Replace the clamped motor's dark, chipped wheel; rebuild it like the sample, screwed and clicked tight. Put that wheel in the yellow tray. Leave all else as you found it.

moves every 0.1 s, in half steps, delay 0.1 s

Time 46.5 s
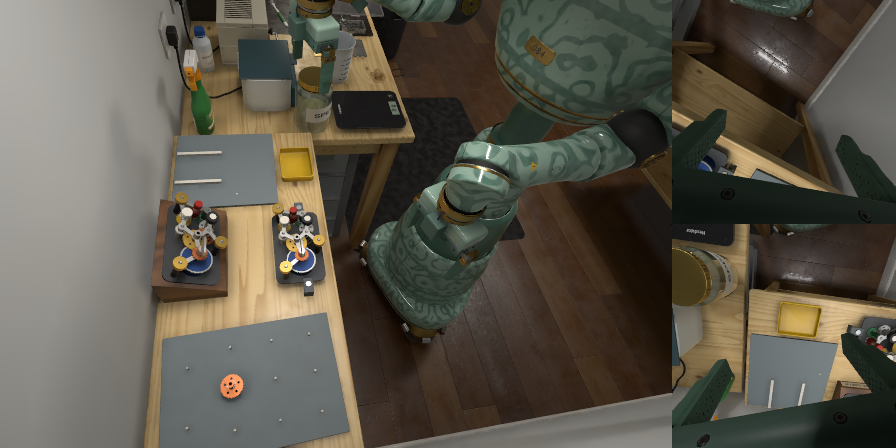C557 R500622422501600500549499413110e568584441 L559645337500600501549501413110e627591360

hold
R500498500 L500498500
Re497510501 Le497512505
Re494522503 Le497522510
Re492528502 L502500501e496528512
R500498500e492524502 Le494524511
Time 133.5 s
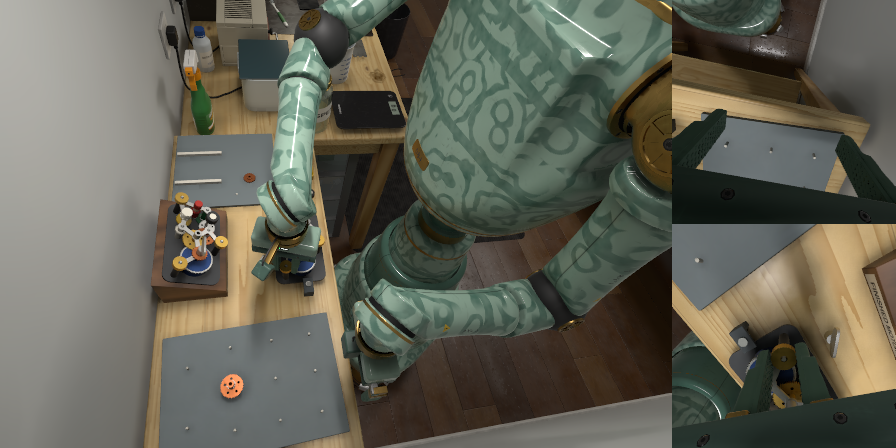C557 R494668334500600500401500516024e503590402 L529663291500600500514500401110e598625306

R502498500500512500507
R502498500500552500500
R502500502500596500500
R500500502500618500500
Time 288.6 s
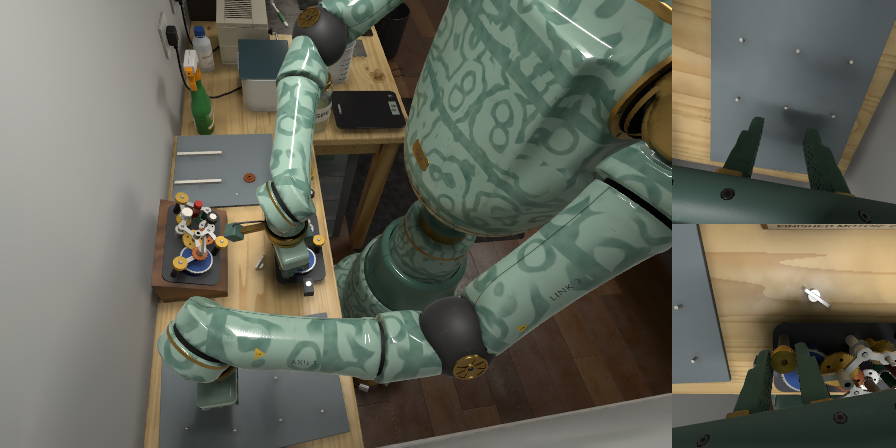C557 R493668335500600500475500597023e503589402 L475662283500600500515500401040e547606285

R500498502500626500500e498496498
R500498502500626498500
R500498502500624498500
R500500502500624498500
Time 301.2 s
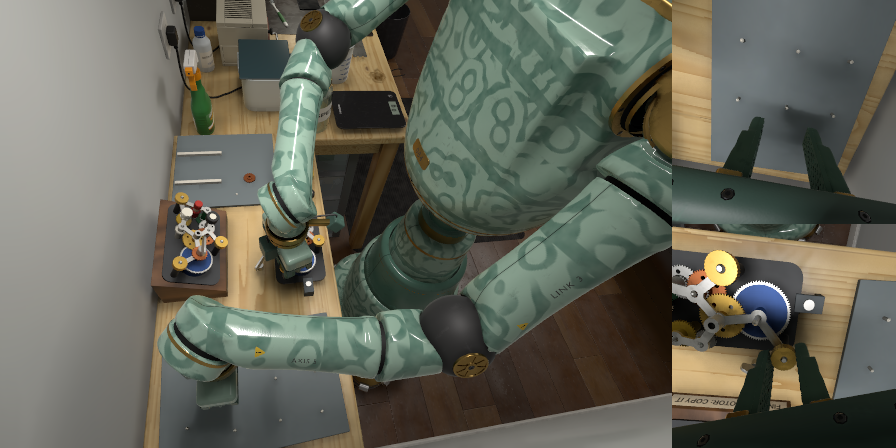C557 R494669334500600500535500406023e504590402 L475662283500600500515500401040e547605285

R500500498498616500500
R500500498498576500500e498500502
hold
hold
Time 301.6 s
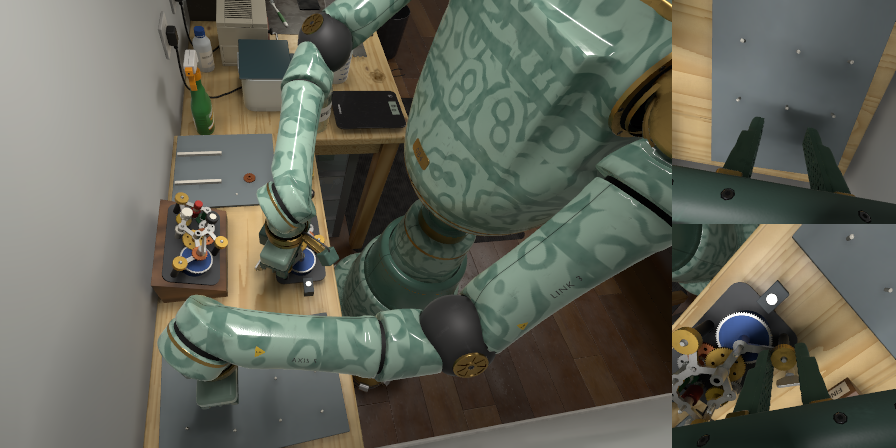C557 R494669334500600501461501408023e505591402 L475662283500600500515500401040e547606285

hold
R500500500500500500500
hold
hold
hold
R500500500500500500500
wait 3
R500500500500498500510
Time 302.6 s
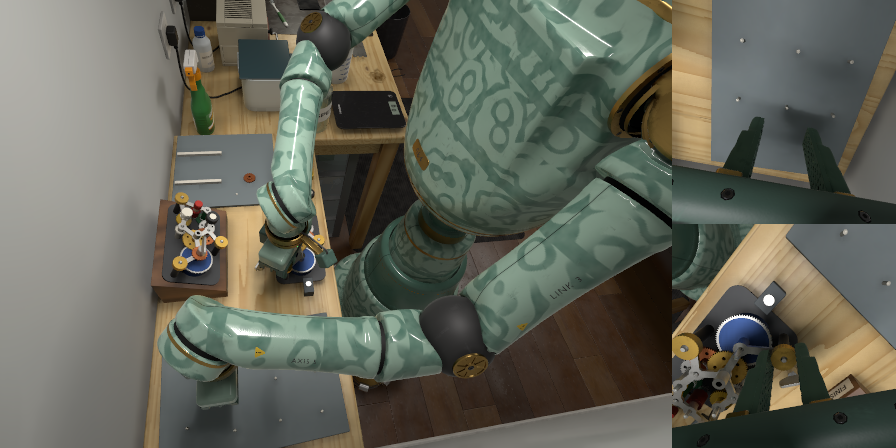C557 R494669334500600500458500409023e504591402 L475662283500600500515500401040e547606285

R500500498500488500508
R500500498500448500500
R502498500500406502500
R502498502500382502500
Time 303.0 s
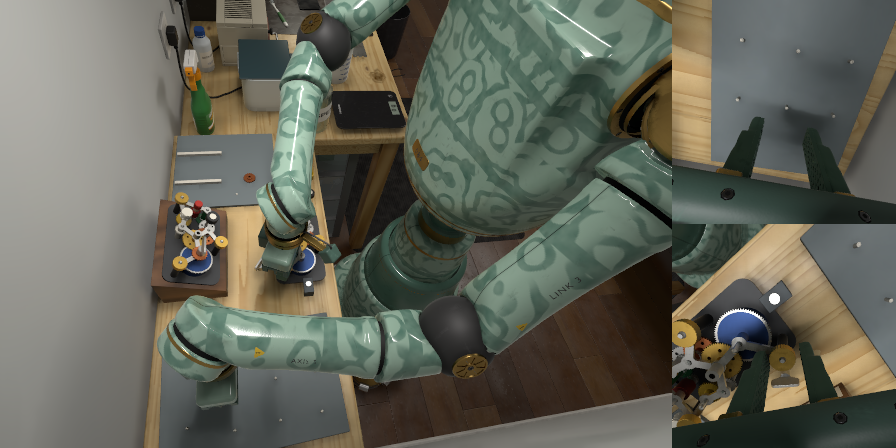C557 R494669334500600500472500404031e504591402 L475662283500600500515500401040e547606285

R500498502500378500500
R500500500500378500500
R500500500500378500500
R502500500502378502500
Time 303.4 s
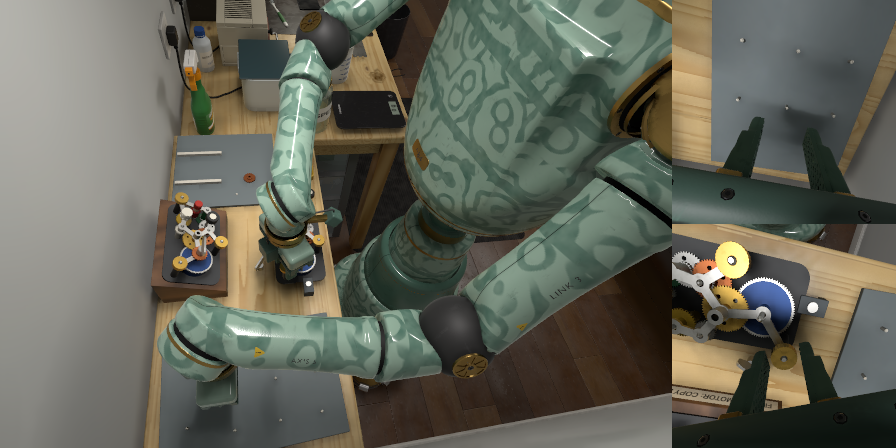C557 R493669334500600500555500416031e504591402 L475662283500600500515500401040e547606285

R500498500502378502500e497492497
R500498500500376502500
R500498502500378500500
R502500502502378500500
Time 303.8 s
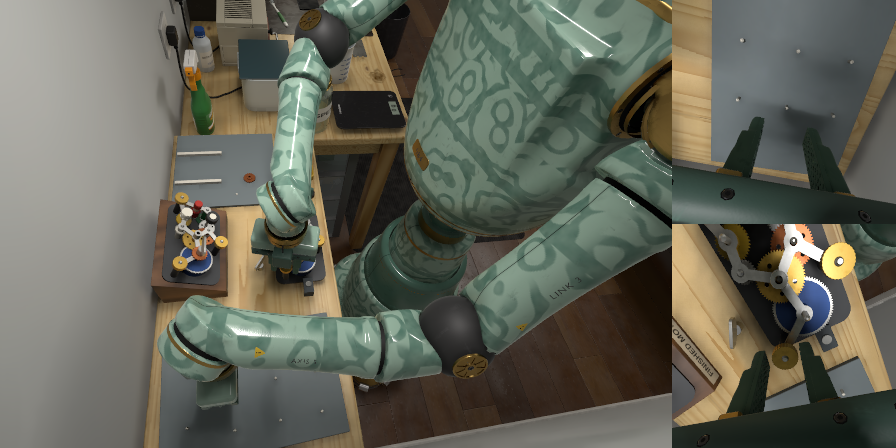C557 R493668334500600500599500489031e503590402 L475662283500600500515500401040e547606285

R500498500502378502500
R500498500500376502500
R500500502500378500500
R500500502500378500500e497494497
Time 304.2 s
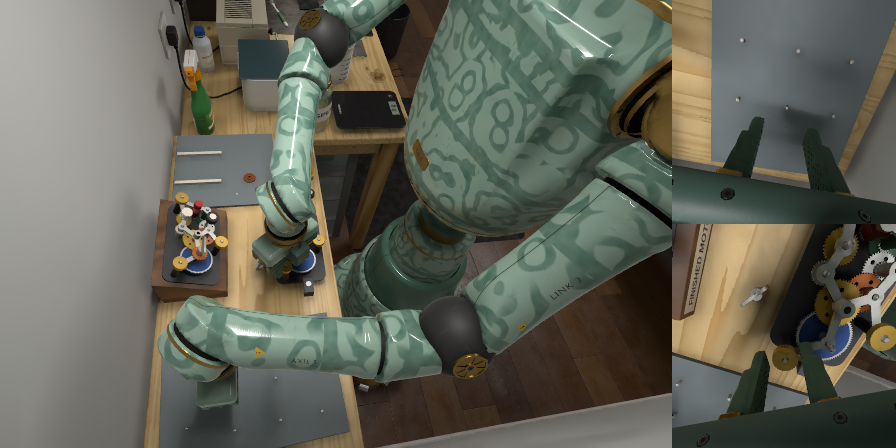C557 R493668335500600500563500577031e503590402 L475662283500600500515500401040e547606285

R502498500500376502500
R500498500500378502500
R500500500502378502500
R500500500502378502500
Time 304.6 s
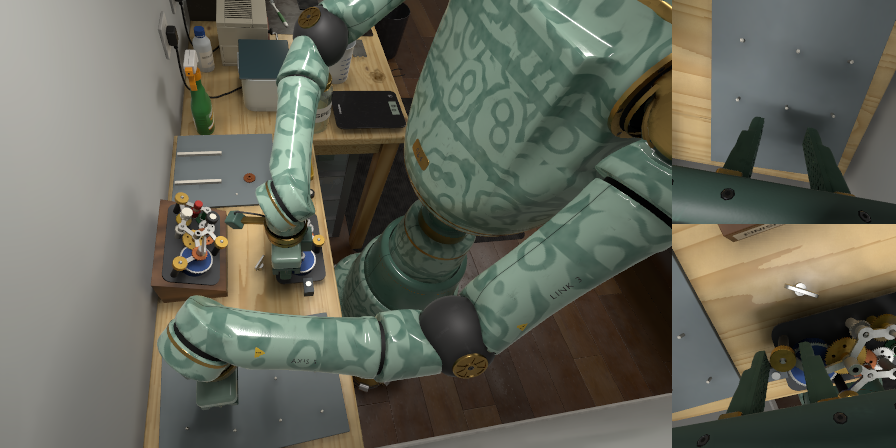C557 R493668335500600500491500600031e503589402 L475662283500600500515500401040e547606285

R500498502500376500500
R500498502500378500500
R500498502500386502500
R500500500500426502500
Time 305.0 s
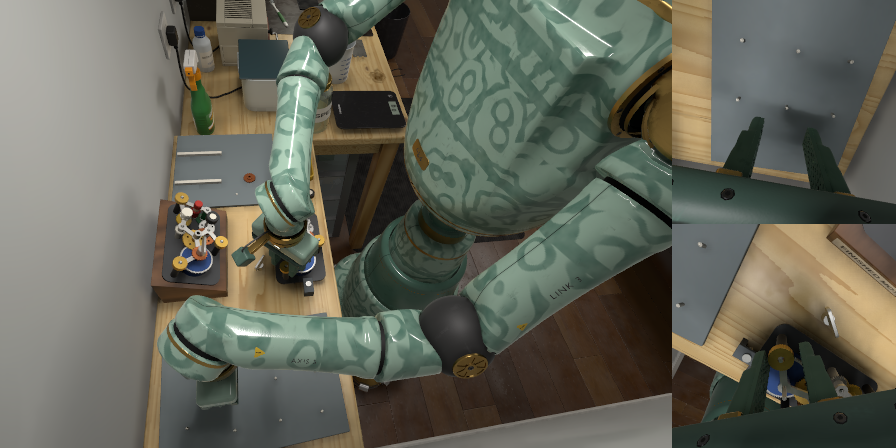C557 R493668335500600500412500548031e503589402 L475662283500600500515500401040e547606285

R500500500500478500482
R502500498500542498500e498494498
R496498501500594500500
R496498501500620500500
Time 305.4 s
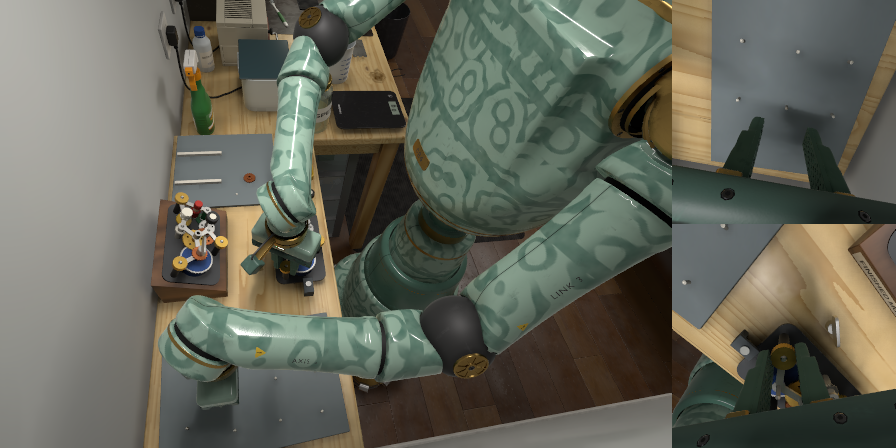C557 R494668335500600500412500547023e503589402 L475662283500600500515500401040e547606285

R496498501500626500500
R496498501500628500500
R496498501500628500500
R496498501500626500500e498496500
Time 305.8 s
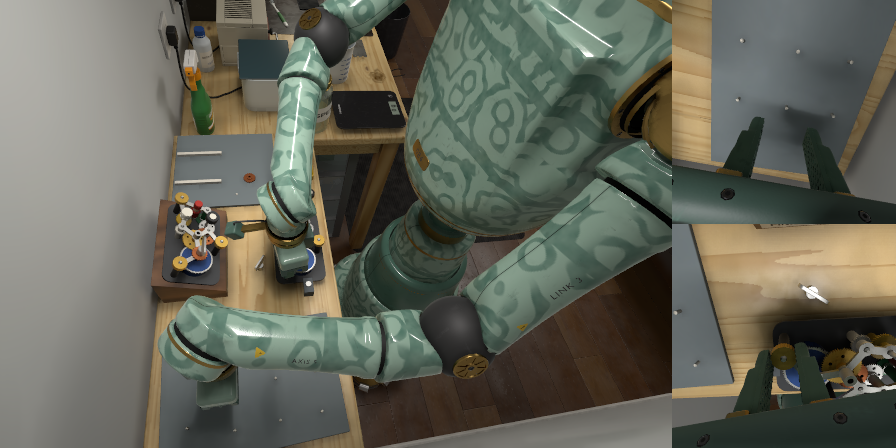C557 R494669334500600500480500598023e503589402 L475662283500600500515500401040e547606285

R496498501500626500500
R498498502500626500500
R498498502500628500500
R498498502500626500500
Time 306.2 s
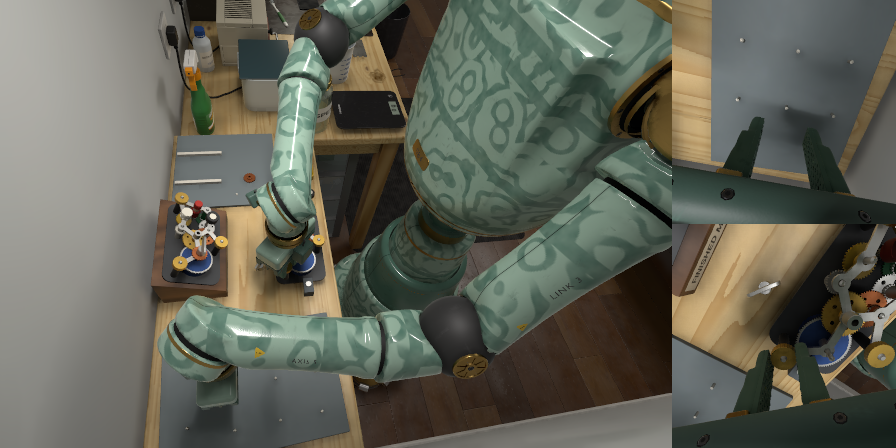C557 R494669334500600500564500577023e503589402 L475662283500600500515500401040e547606285

R498498502500626500500e498498500
R498498502500628500500
R498498502498626500500
R500498502498626498500
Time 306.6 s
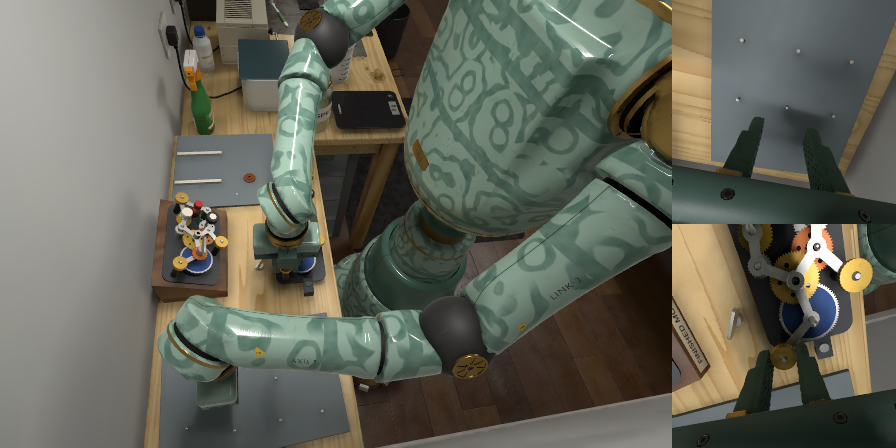C557 R494669334500600500600500498023e503589402 L475662283500600500515500401040e547606285

R500498502498626498500
R500498500500626498500e500498498
R500498500500620498500
R500498500498598500500
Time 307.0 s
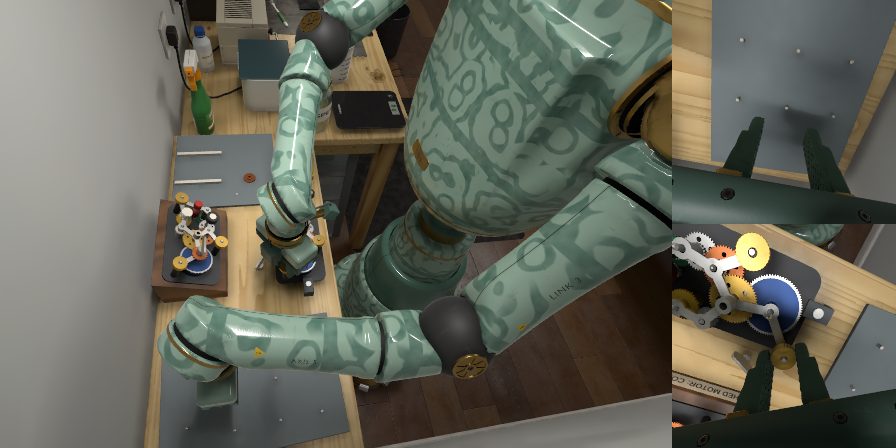C557 R494669334500600500561500421023e504590402 L475662283500600500515500401040e547606285

R500498500498574500500
R500498500498562500500
R500498500498556500500
R500498500498534500500
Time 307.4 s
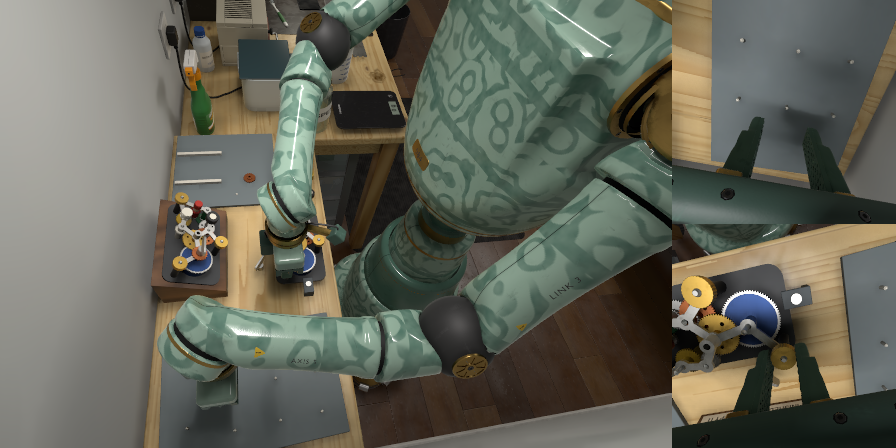C557 R494669334500600500511500401023e504591402 L475662283500600500515500401040e547606285

hold
R500498500500502500500
hold
hold
R500498500498514500500
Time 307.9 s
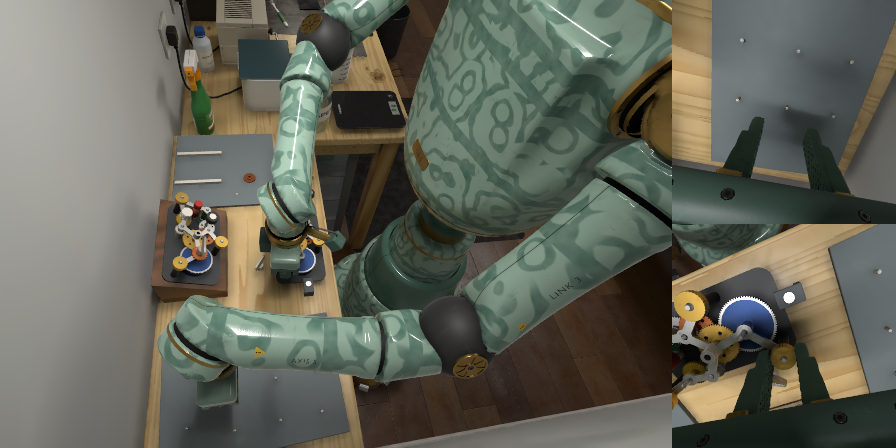C557 R494669334500600500501500400023e504591402 L475662283500600500515500401040e547606285

R500498500498526500500
R500498500500532500500
R500498500500532500500e498494498
R500498500500522500500
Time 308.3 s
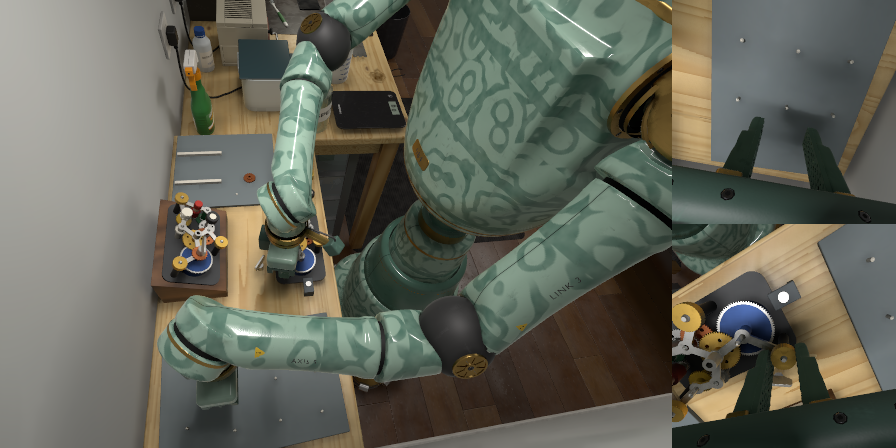C557 R494669334500600500489500401023e504591402 L475662283500600500515500401040e547606285

hold
hold
R500498500500512500500
R500498500500526500500
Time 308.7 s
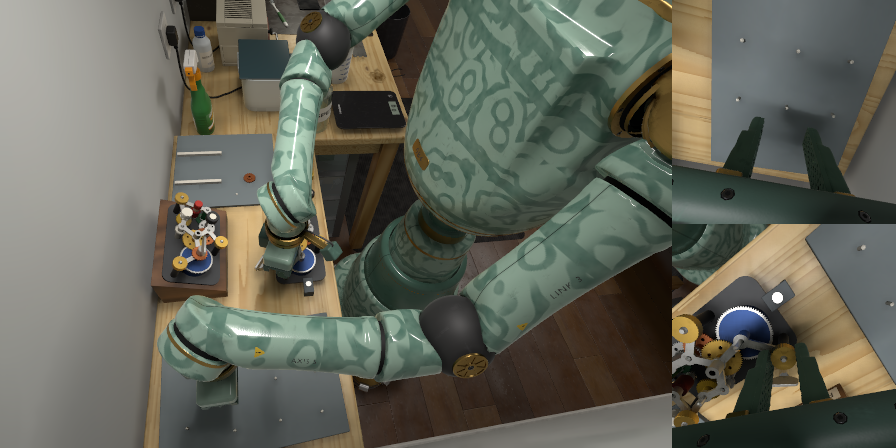C557 R494669334500600500476500403023e504590402 L475662283500600500515500401040e547606285

R500498500498534500500
R500498498498532500500
R500498498500520500500
hold
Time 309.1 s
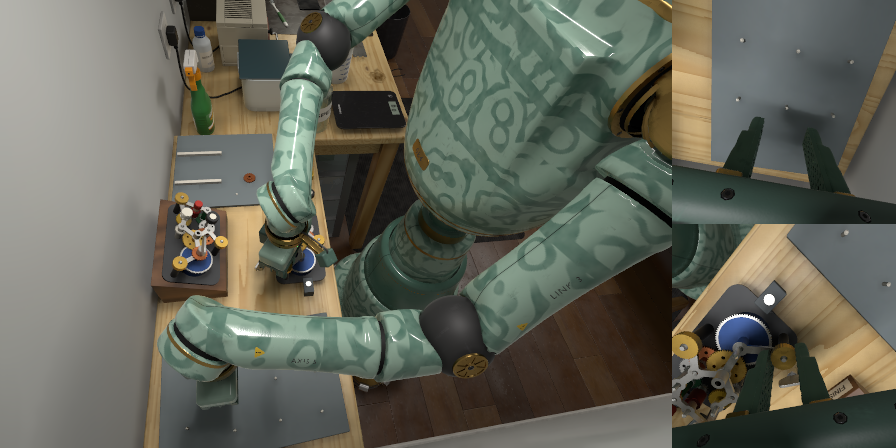C557 R494669335500600500459500409023e504591402 L475662283500600500515500401040e547606285

hold
R500498498500514500500
R500498500500526500500
R500498498498532500500
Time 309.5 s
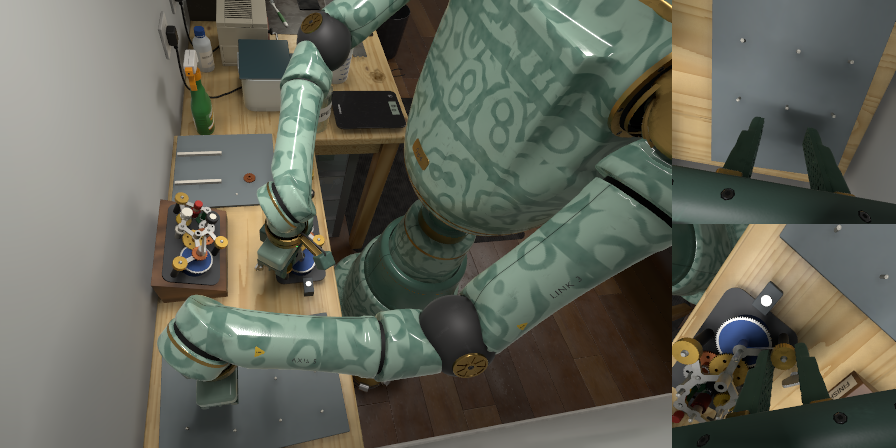C557 R494669335500600500451500413023e504591402 L475662283500600500515500401040e547606285

R500498498498532500500
R500498498500520500500
R500498498500508500500
hold
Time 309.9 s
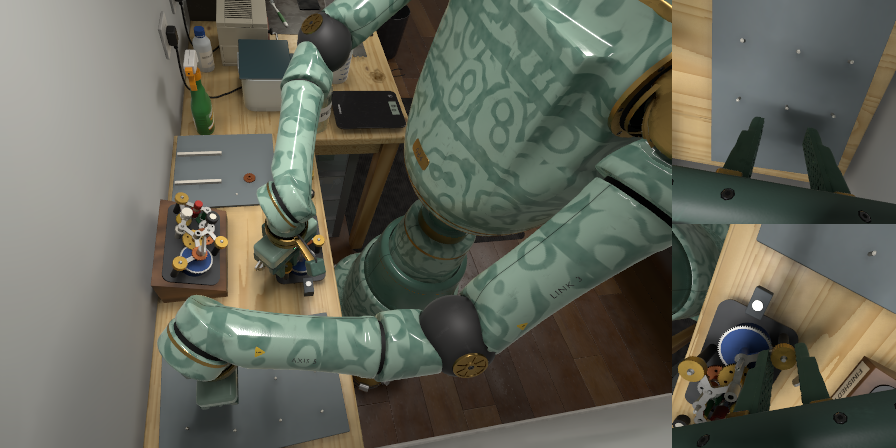C557 R494669335500600500434500425023e505591402 L475662283500600500515500401040e547606285

hold
R500500500500500500500
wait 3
R500498500500498500510
R500498498500490500508
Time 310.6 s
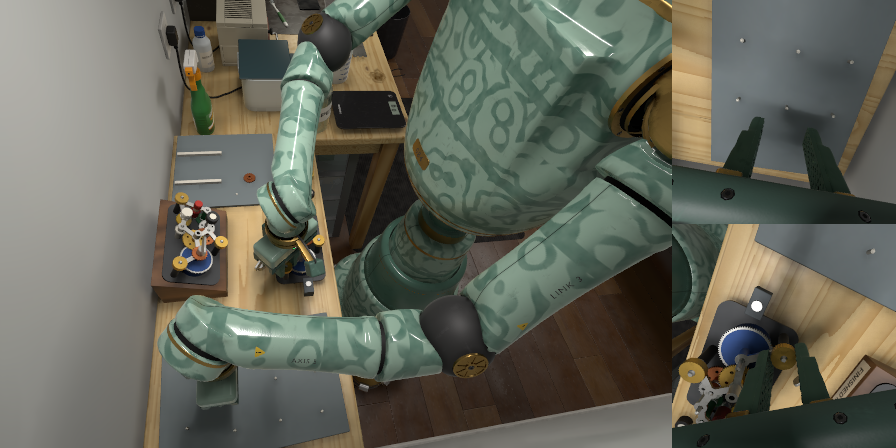C557 R494669335500600500433500426023e505591402 L475662283500600500515500401040e547606285

R500498498500462500500
R502500500500432500500
R502500500500414500500
R502500500500412500500
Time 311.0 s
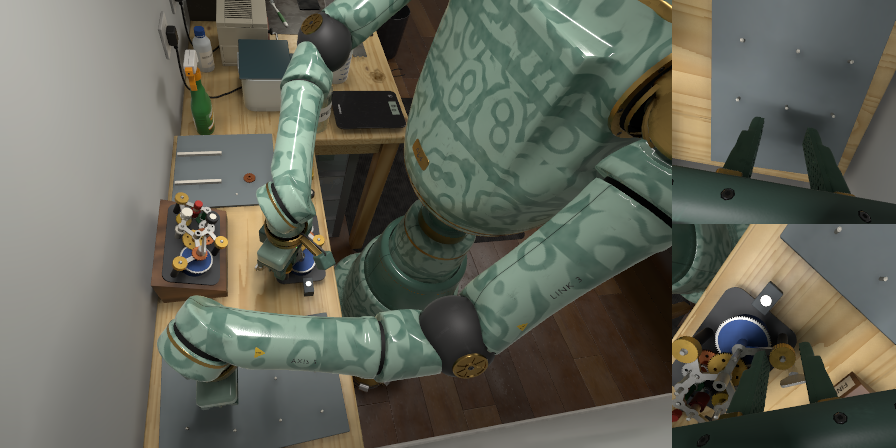C557 R493669334500600500462500408031e505591402 L475662283500600500515500401040e547606285

R502500500500412502500
R502500500500416502500
R502498500500446500500
R500498500500480500482
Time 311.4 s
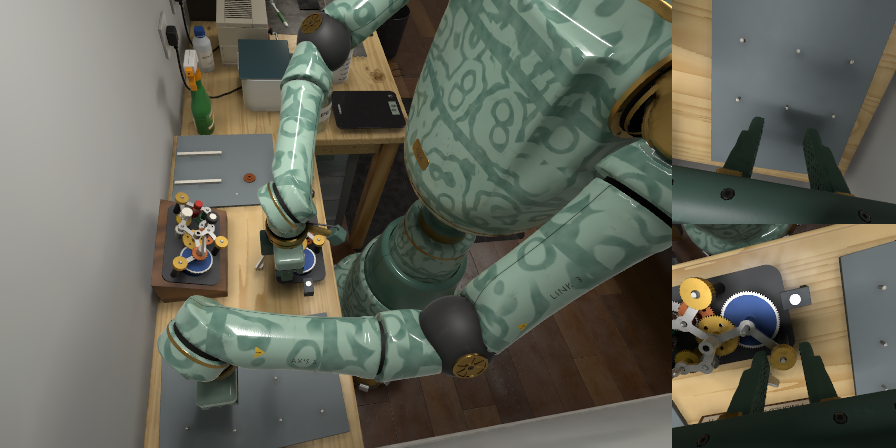C557 R494669334500600500521500402031e504591402 L475662283500600500515500401040e547606285

R500500500500510500500
R500500500500526500500
R500500500500532500500
R500500500500532500500
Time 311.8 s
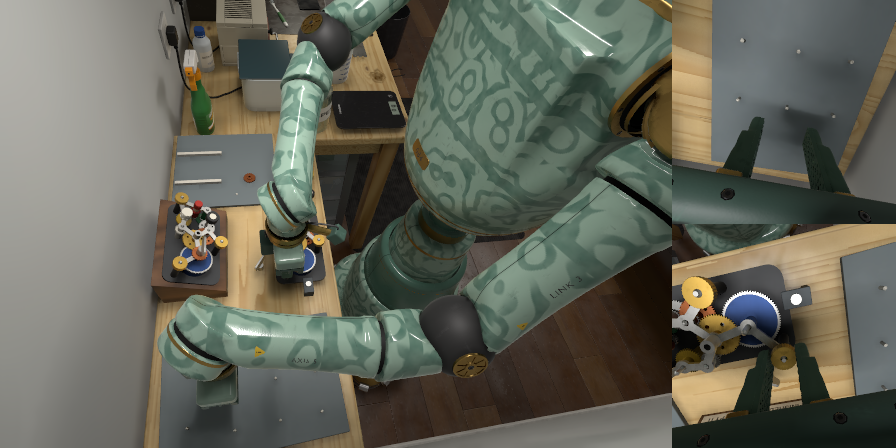C557 R494669334500600500513500401023e505591402 L475662283500600500515500401040e547606285

R500500500500522500500
hold
hold
R500500500500514500500e496494499
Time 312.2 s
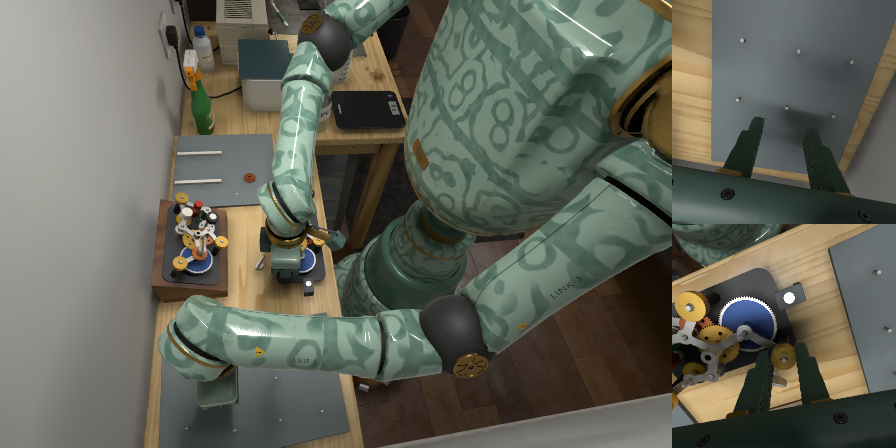C557 R494669334500600500501500400023e505591402 L475662283500600500515500401040e547606285

R500500500500528500500
R500500500500534500500
R500500500500530500500
R500500500500520500500
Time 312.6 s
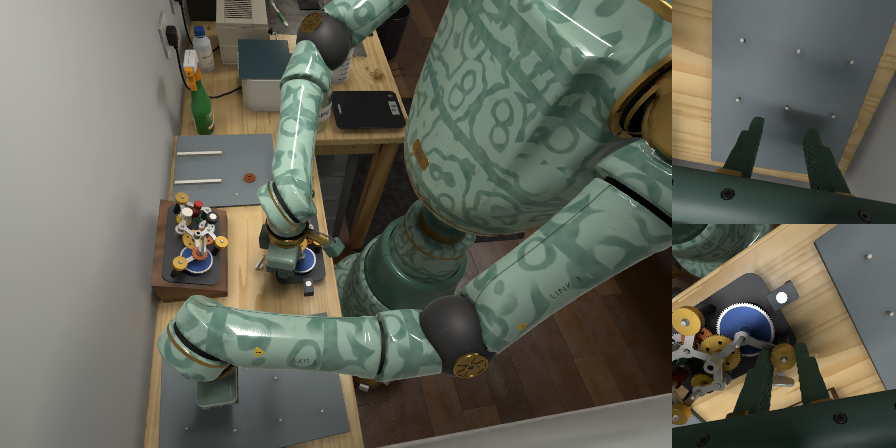C557 R494669334500600500482500402023e504591402 L475662283500600500515500401040e547606285

hold
hold
R500500500500512500500
R500500500500526498500
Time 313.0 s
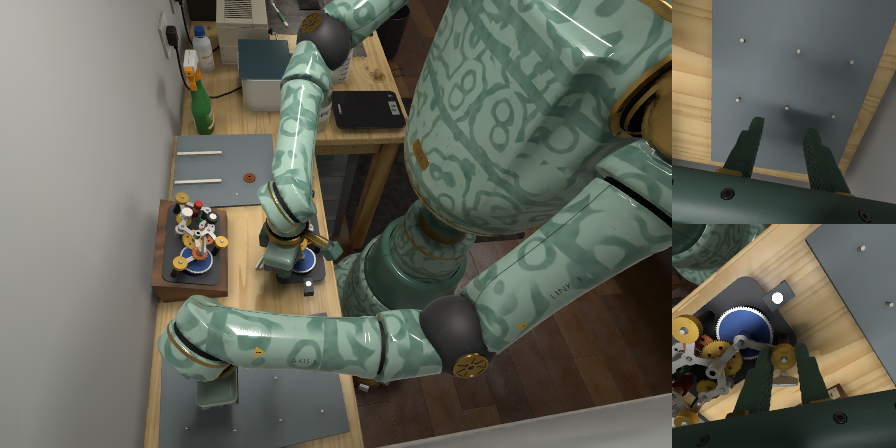C557 R494669334500600500476500403023e504591402 L475662283500600500515500401040e547606285

R500500500500534498500
R500500500500532500500
R500500500500520500500
hold
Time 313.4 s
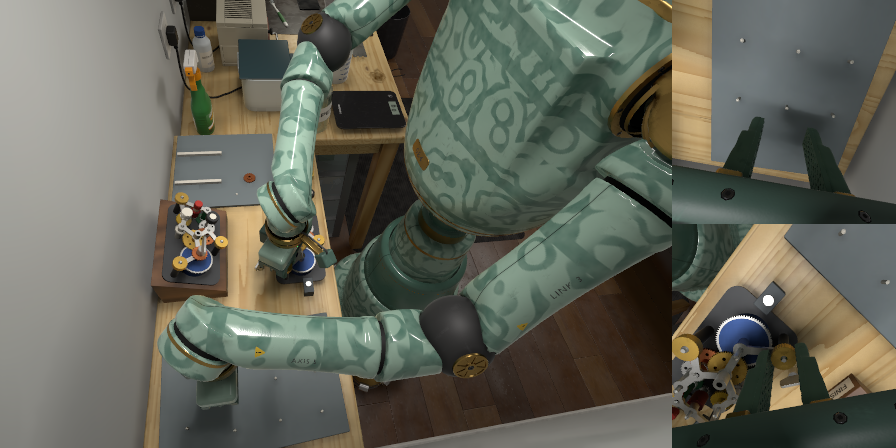C557 R494669334500600500457500410023e505591402 L475662283500600500515500401040e547606285

hold
R500500500500514500500
R500500500500528500500
R500500500500534500500
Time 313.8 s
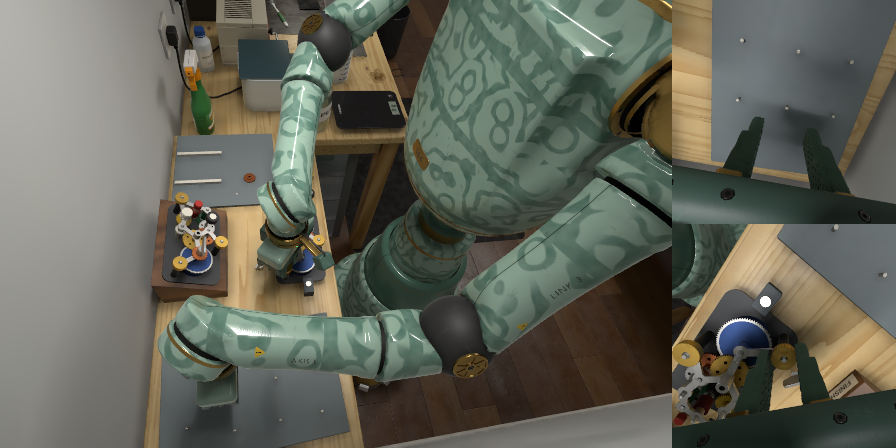C557 R494669334500600500448500414023e505591402 L475662283500600500515500401040e547606285

R500500500500532500500
R500500500500520500500
hold
hold
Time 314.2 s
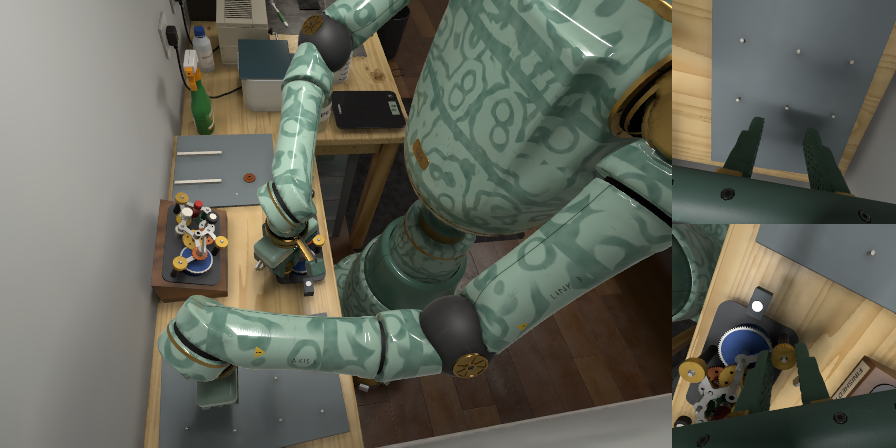C557 R494669334500600500434500425023e505592402 L475662283500600500515500401040e547606285

R500500500500498500510
R500500500500492500508
R500498498500462500500
R502498498500432500500
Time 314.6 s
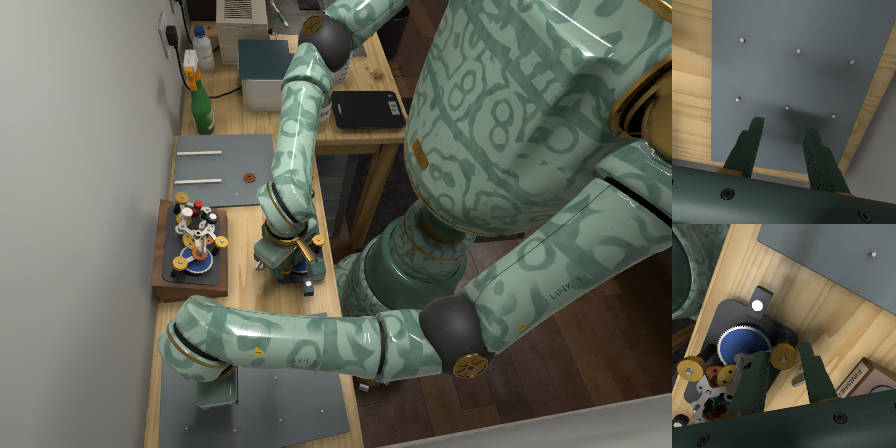C557 R494669334500600500435500424031e505592402 L475662283500600500515500401040e547606285

R502498500500416500500
R500500502500412500500e494492501
R500500502500412502500
R500500500500418502500
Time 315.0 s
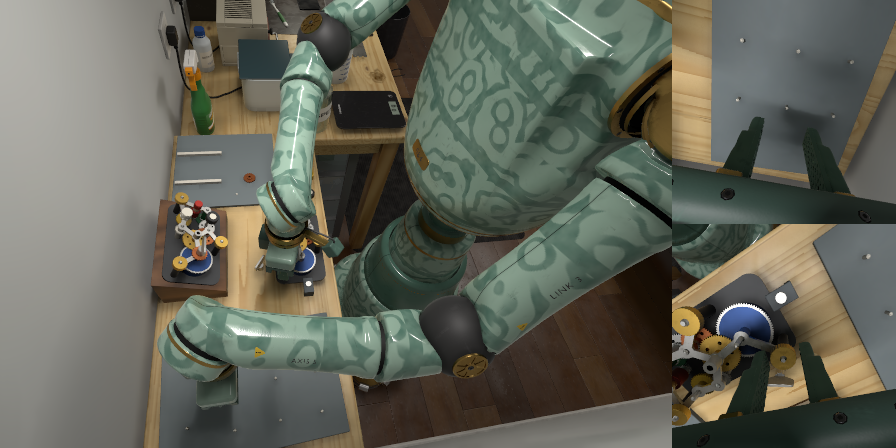C557 R494669334500600500492500400031e504591402 L475662283500600500515500401040e547606285

R502498500500446500500
R502498500500478500482
R500498500500508500500
R500500500500526500500
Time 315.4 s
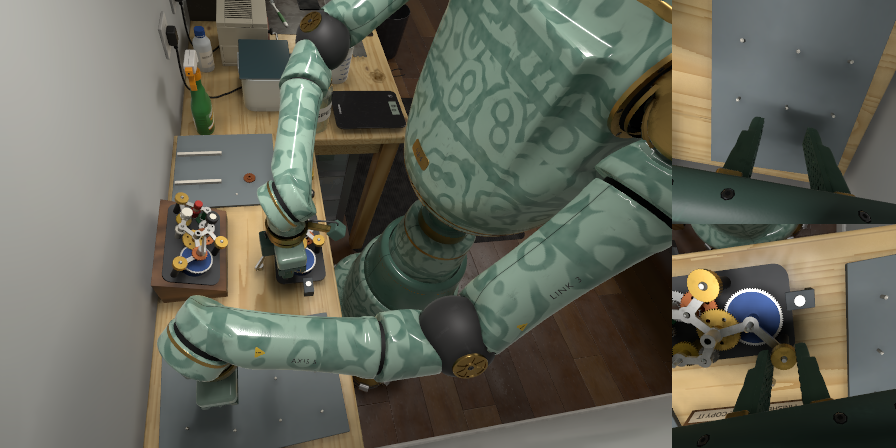C557 R494669334500600500524500403024e504591403 L475662283500600500515500401040e547606285

R500500500500534500500
R500500500500532500500
R500500500500520500500
R500500500500508500500
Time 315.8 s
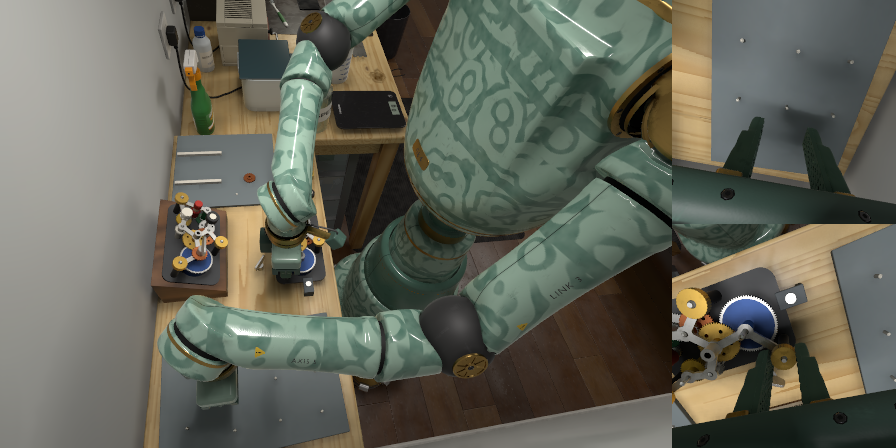C557 R494669334500600500504500400024e504591402 L475662283500600500515500401040e547606285

hold
hold
R500500500500514500500
R500500500500526500500
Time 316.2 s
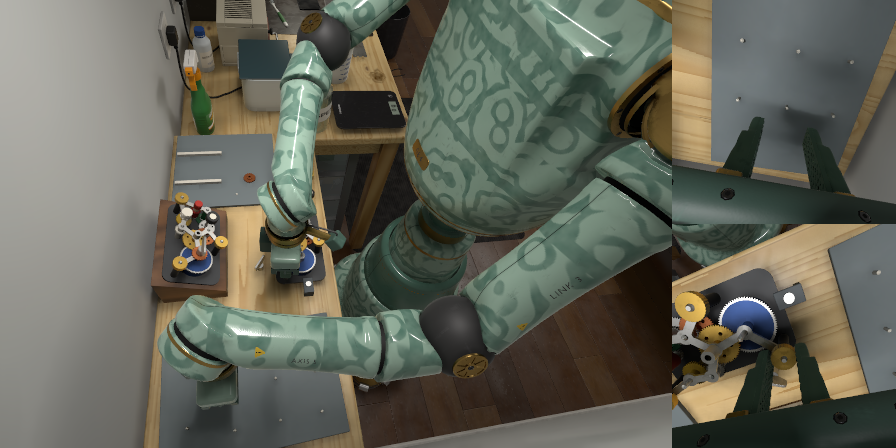C557 R494669334500600500500500400024e504591402 L475662283500600500515500401040e547606285

R500500500500534500500
R500500500500532500500
R500498500500520500500
hold
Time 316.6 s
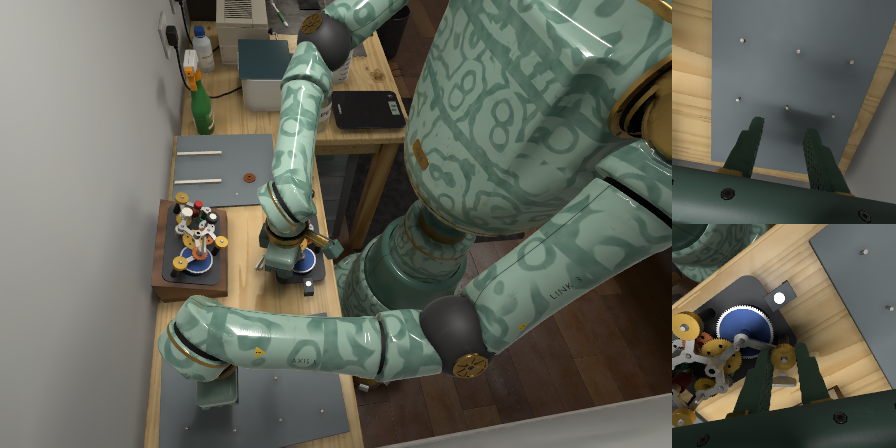C557 R494669334500600500478500402024e505591402 L475662283500600500515500401040e547606285

hold
R500498500500514500500
R500498500500528500500
R500498500500534500500
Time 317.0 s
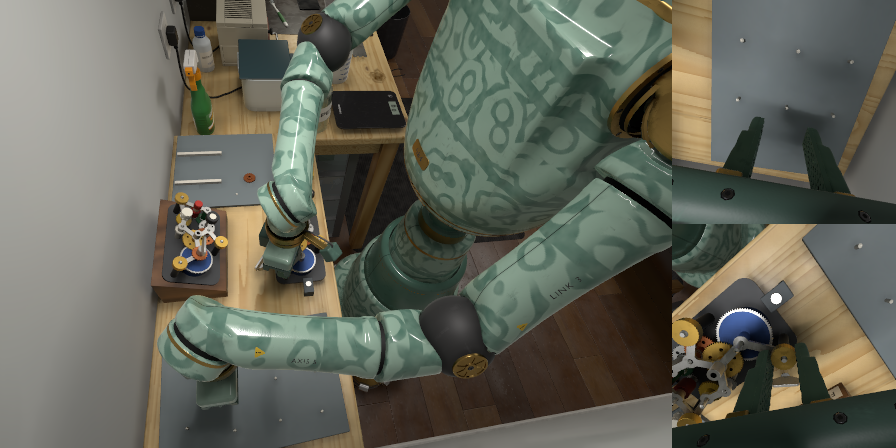C557 R494669334500600500470500404024e505592403 L475662283500600500515500401040e547606285

R500498500500530500500
R500498500500520500500
hold
hold
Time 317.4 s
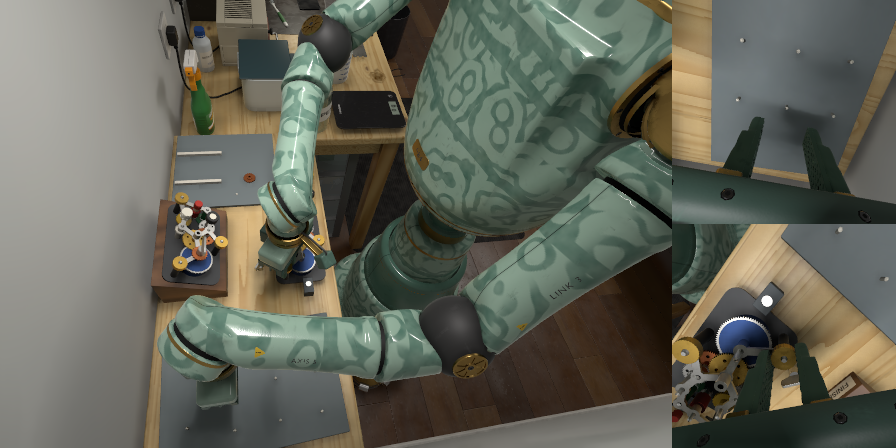C557 R494669334500600500454500411024e505592402 L475662283500600500515500401040e547606285

hold
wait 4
R498498502500514500500e496494499
R498498502500526500500
R498498502500532500500
